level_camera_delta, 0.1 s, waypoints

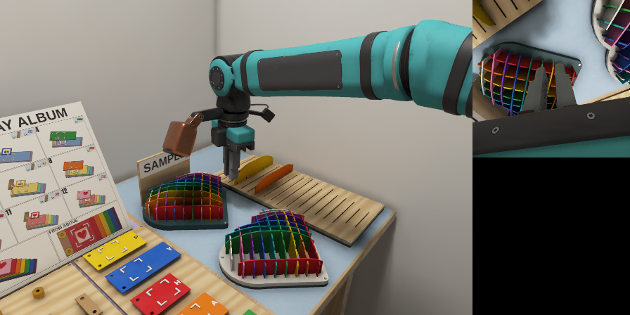R -1 385 719, 0 100 0, 54 0 -84, 12. Base. Camera 482, 1 44 90, 100 -3 0

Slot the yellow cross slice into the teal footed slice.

R504508587500472500500 B500500500
